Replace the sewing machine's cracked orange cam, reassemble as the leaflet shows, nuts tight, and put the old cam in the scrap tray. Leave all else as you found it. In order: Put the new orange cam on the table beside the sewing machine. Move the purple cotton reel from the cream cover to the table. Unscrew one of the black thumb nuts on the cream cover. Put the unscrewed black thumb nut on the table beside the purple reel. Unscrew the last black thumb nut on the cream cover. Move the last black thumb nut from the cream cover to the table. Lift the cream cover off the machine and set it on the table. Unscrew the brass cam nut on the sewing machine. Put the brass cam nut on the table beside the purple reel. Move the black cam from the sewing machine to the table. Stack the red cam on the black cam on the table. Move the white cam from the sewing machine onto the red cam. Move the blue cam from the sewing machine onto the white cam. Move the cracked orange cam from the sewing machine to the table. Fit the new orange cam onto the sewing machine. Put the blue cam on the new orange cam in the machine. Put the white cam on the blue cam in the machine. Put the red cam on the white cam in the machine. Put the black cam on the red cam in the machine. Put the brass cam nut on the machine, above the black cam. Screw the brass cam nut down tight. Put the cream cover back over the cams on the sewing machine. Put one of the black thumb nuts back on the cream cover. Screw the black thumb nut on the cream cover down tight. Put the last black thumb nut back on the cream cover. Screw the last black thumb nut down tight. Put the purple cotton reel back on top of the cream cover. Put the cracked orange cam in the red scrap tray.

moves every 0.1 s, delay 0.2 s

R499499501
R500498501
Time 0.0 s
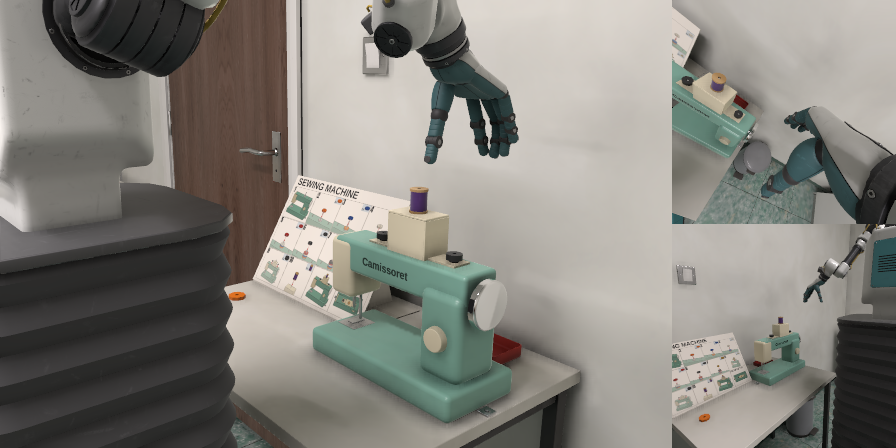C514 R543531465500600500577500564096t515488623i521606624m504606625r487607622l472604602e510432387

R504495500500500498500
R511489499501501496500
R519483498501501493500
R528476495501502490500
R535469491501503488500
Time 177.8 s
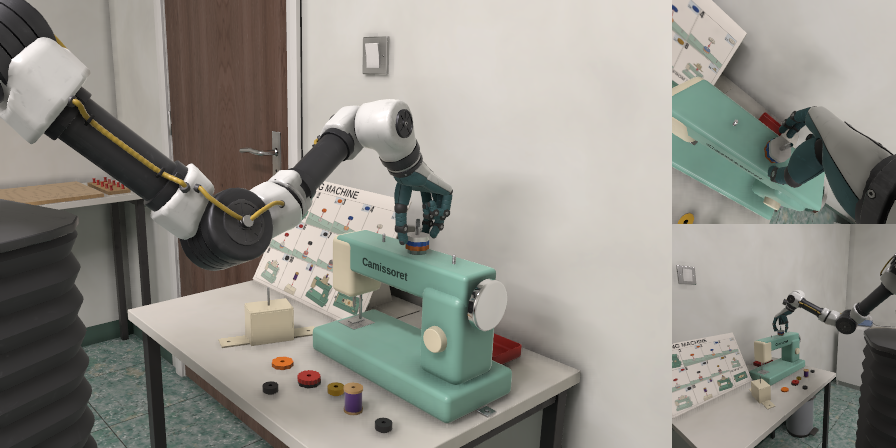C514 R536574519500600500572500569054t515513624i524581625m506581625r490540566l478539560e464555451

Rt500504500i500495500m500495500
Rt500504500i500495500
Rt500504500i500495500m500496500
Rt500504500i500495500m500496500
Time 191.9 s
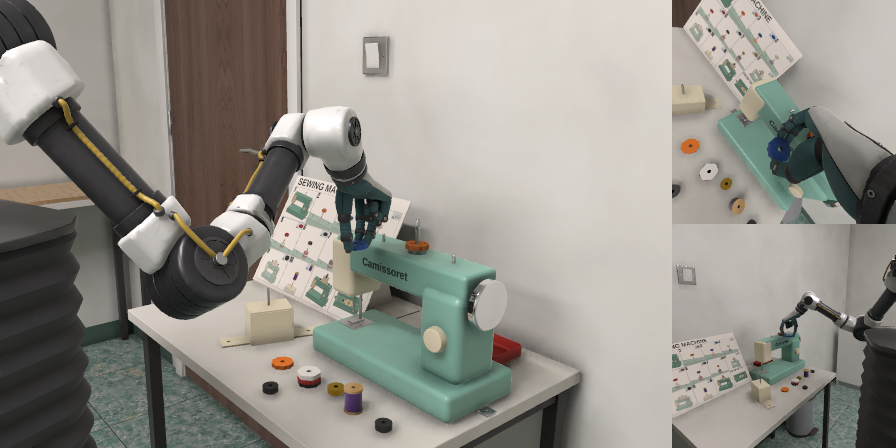C514 R506581512500600500542500591034t515522624i524571625m506570625r490542556l478542551e456565427

R479551497500483500500
R478551497501484500500
R477550497501486500500
R477547498500489500500
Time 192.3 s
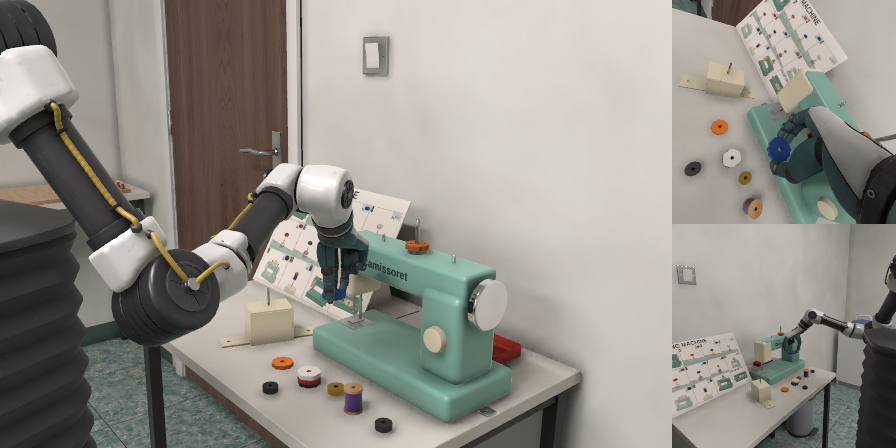C514 R498603510500600500519500598034t515522624i524571625m506570625r490542556l478542551e448570423

R480543499500491500500
R486538499500494500500
R494531500
R498522500
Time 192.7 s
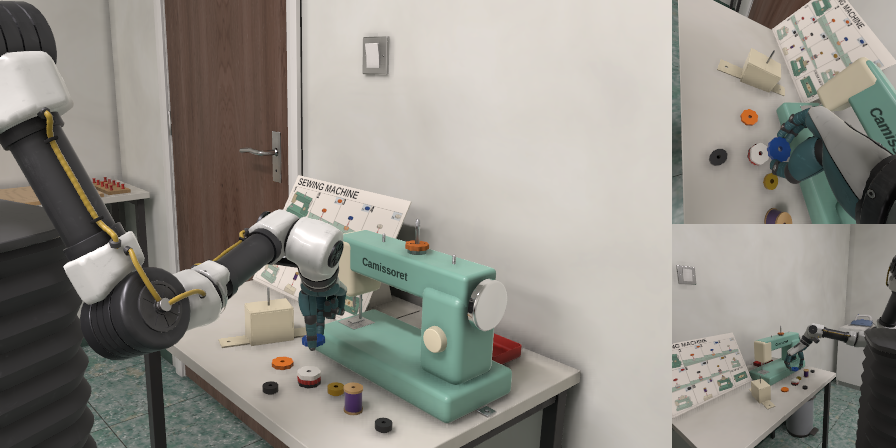C514 R489623509500600500503500600034t515522624i524571625m506570625r490542556l478542551e440574424

R499513500
R499507500
hold
hold
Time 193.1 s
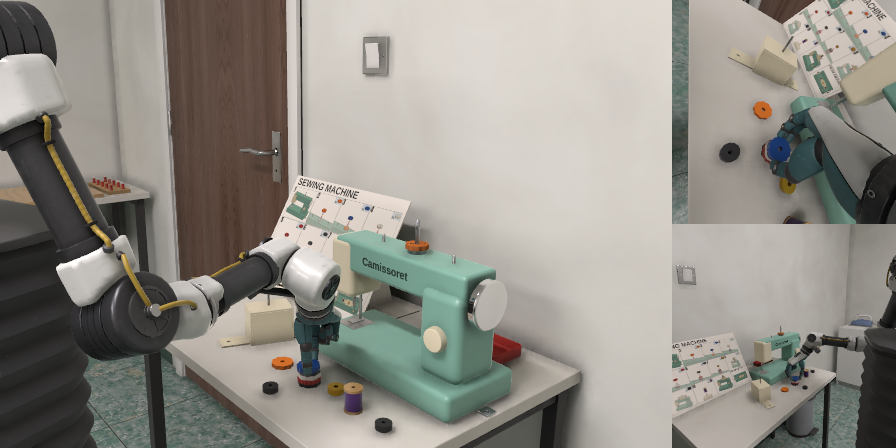C514 R488632509500600500502500600034t515522624i524571625m506570625r490542556l478542551e438575426

hold
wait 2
R500500500
hold
hold
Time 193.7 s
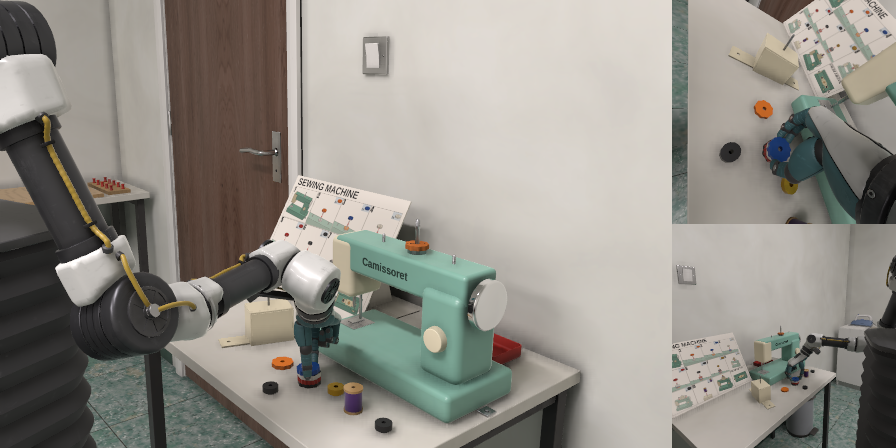C514 R489632509500600501502499600034t516521624i524571625m506570625r490542556l478542551e438575426

hold
Rt501513497i499492498m500495499r500501500
Rt501506499i500496499m500498499
Rt500499500i500501500m500501500r500499500
Rt500498500i500503500m500503500r500499500
Rt500496500i500505500m500505500
Rt500491500i500510500m500510500r500499502l500499501
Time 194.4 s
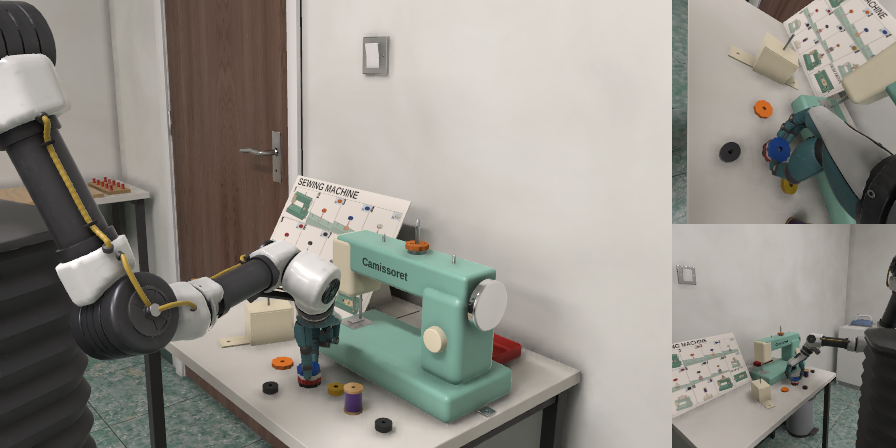C514 R489632509500600501502499600037t516520624i524572625m506571624r490542556l478542551e438575426

Rm500509501r500499506l501498505
Rt499495500i500505500r500499505l500499504
Rl501498504
Rr500500502l501498503
